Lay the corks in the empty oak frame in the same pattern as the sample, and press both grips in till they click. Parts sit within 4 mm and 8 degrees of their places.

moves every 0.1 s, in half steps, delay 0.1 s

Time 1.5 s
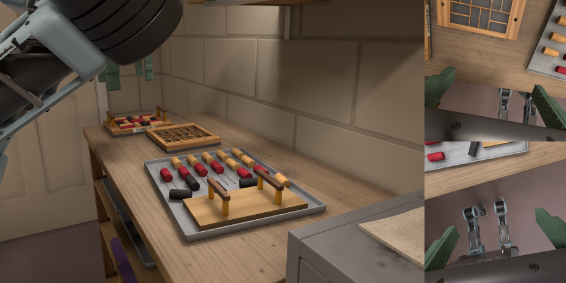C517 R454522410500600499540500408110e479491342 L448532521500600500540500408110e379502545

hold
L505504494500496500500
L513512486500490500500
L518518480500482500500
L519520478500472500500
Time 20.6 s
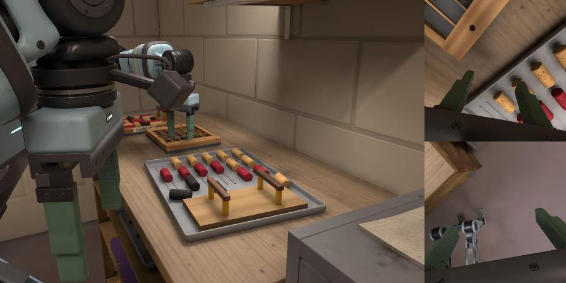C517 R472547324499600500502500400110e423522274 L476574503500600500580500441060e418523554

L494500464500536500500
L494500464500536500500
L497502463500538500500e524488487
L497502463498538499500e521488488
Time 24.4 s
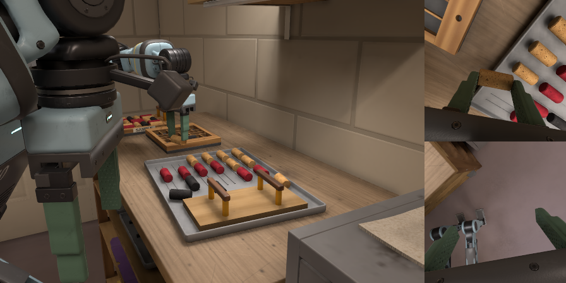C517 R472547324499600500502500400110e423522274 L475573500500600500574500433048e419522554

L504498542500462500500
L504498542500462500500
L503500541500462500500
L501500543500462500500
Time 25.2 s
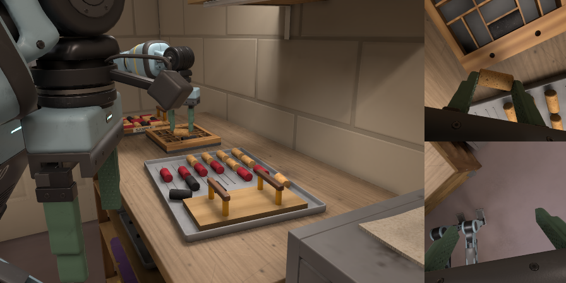C517 R472547324499600500502500400110e423522274 L476572519500600500599500484048e409525557

L504500542501462498500e485508504
L503502541500462500500
L503502541500462500500
L501502543500462500500
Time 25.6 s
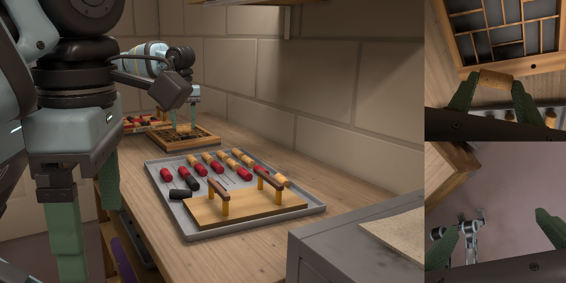C517 R472547324499600500502500400110e423522274 L476572528500600500599500513048e406527558

L501502543500462500500
L504502540500464500500
L503504537500470500500
L503506534502478501500
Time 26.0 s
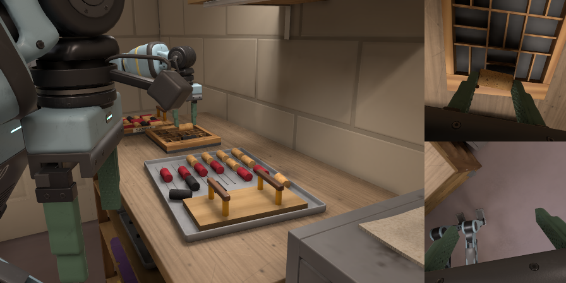C517 R472547324499600500502500400110e423522274 L477573536500600500592500539048e403528559

L502510531502488501500
L502510521501496498500
hold
L499500502500500500500
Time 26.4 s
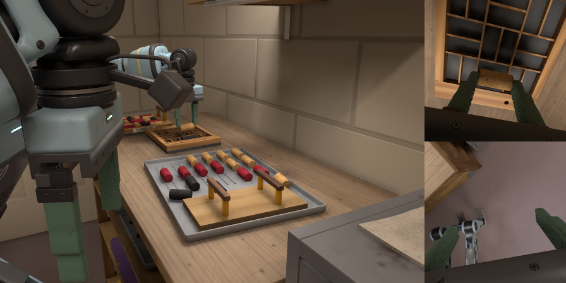C517 R472547324499600500502500400110e423522274 L477575541500600500590499544048e403529559

hold
hold
L498512499
L497524498
L496530499500498500500
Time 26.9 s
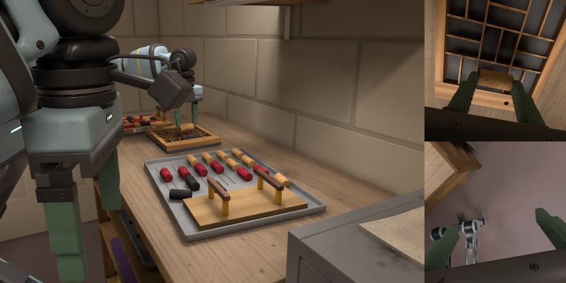C517 R472547324499600500502500400110e423522274 L477576541500600500590500544048e402529559

L498530499
L498526499
L498522499
hold
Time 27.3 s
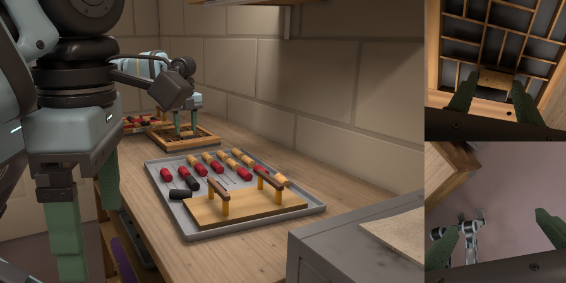C517 R472547324499600500502500400110e423522274 L476582540500600500589500545048e401530559

hold
hold
L502500501500500500512
hold
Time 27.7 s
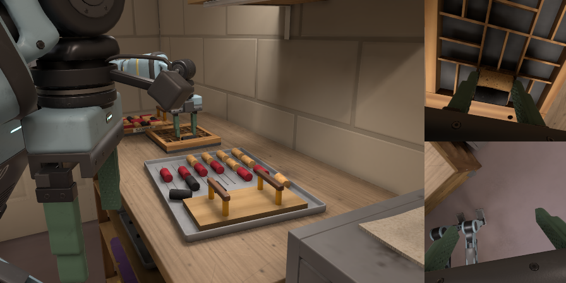C517 R472547324499600500502500400110e423522274 L476583541500600500589500545048e401530559

hold
hold
L500490497
L500470493
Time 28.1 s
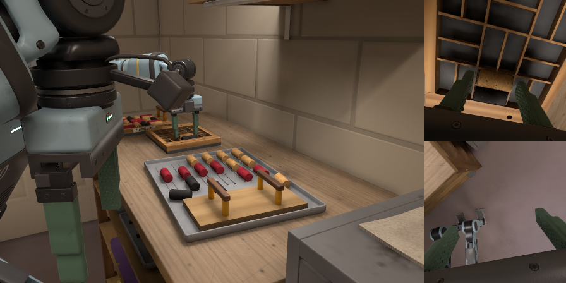C517 R472547324499600500502500400110e423522274 L476583540500600500589500545060e401530559

L503462482500510500500
L505468469500522500500
L507478463500532500500
L508486461500538500500
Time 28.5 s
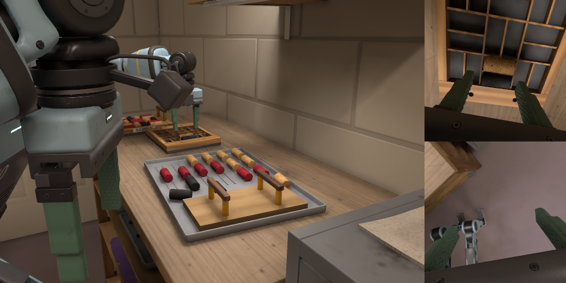C517 R472547324499600500502500400110e423522274 L477576535500600500595499532060e404529559

Re499500502 L505492462499538502500e518484496
L505496462499538502500
L507494463500536500500
L507496463500536500500
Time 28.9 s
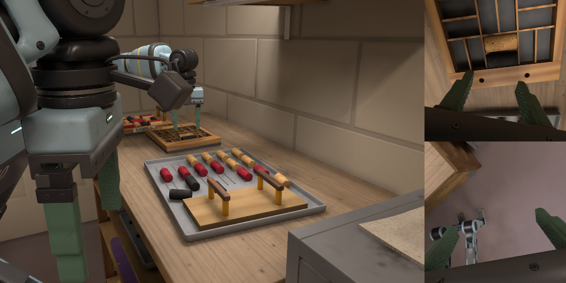C517 R472547324499600500502500400110e423522274 L479574527500600500600500504060e408526557

L507498463500538500500
L505498462500538500500
L505498462500536500500
L506500460498536499500
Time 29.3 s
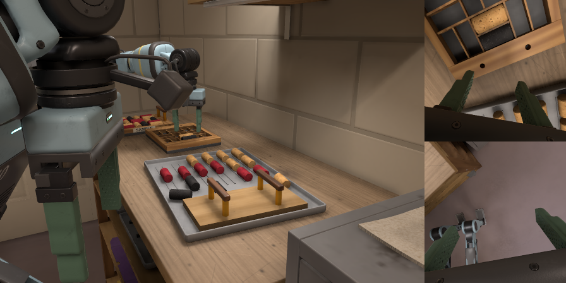C517 R472547324499600500502500400110e423522274 L480574519500600501597500476060e413524556

L506500460498538499500
L507500463500538500500
L507500463500536500500
L505500462500536500500
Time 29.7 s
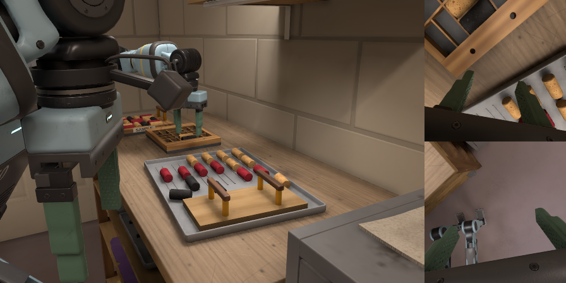C517 R472547324499600500502500400110e423522274 L481574511500600500588500452060e417523555

L505500462500538500500e527488487
L507502463500538500500e523486489
L507502463500536500500
L505502462500536500500
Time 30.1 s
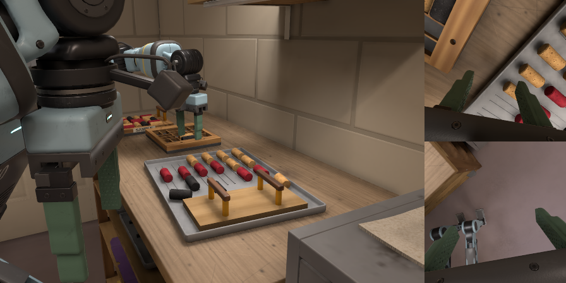C517 R472547324499600500502500400110e423522274 L483574502500600500569500427060e424521551

L505502462500538500500
L507502463500536500500
L507502463498534499500
L506504465497530500500
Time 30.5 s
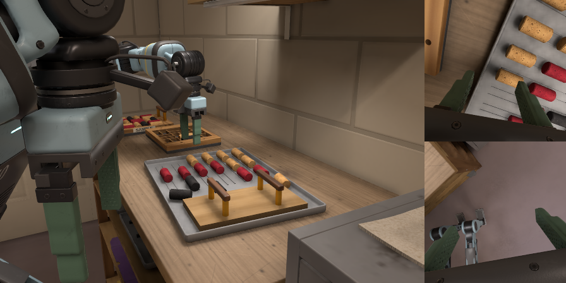C517 R472547324499600500502500400110e423522274 L484574494500600500546500411060e429520548

L504506471499522502500
L504510473500512500500
L504510481
hold
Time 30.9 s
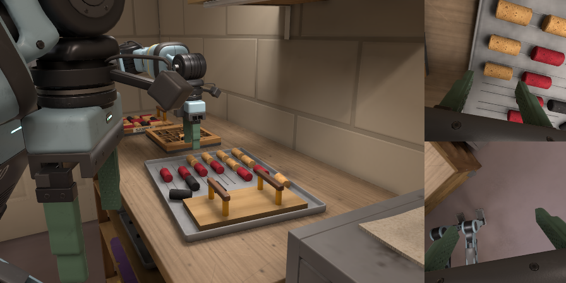C517 R472547324499600500502500400110e423522274 L485576488500600500536500407060e433520546

L500500497500500500500
L500500500
hold
L500512500
L498530499500502500500e504506498
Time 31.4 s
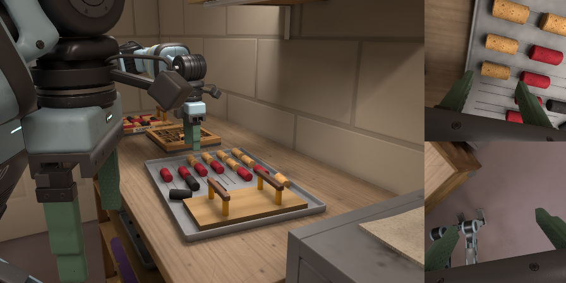C517 R472547324499600500502500400110e423522274 L485576488500600500536500407060e434520546

L498540499500504500500e503508500
L500538500e502510501
L500528500
hold
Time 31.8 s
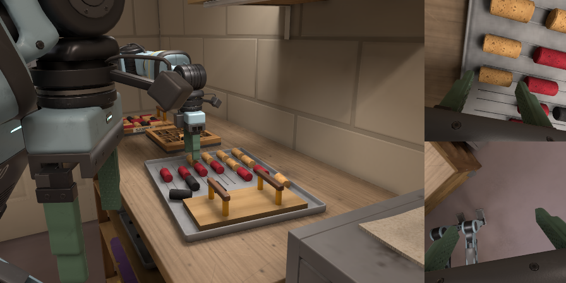C517 R472547324499600500502500400110e423521274 L485584488500600500535500406060e434522546

hold
hold
hold
L500500500500500500484
hold
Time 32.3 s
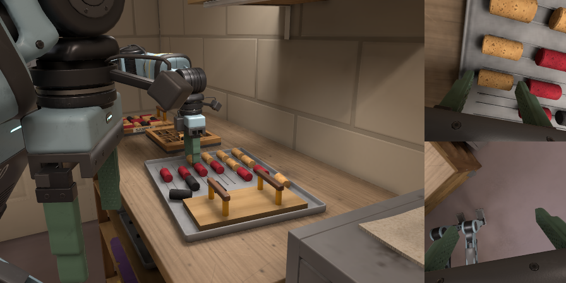C517 R472547324499600500502500400110e423521274 L485585488500600500535500406060e434522546

hold
hold
L500496500
L499478502
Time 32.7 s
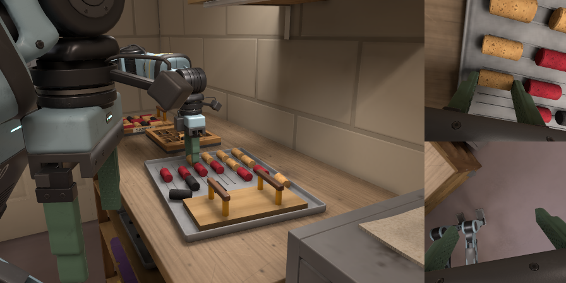C517 R472547324499600500502500400110e423521274 L485585488500600500535500406048e434522546

L498458506500498500500
L494452525500488500500
L490456545500476500500
L488468555500468500500
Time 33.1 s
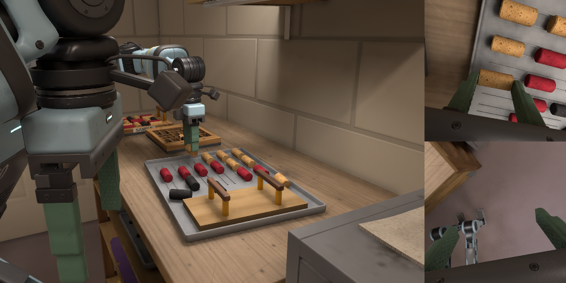C517 R472547324499600500502500400110e423521274 L484576493500600500543500410048e430520548

L487480552500464500500
L488490551502462501500
L487494552502462501500
L488496555500460500500e457506519
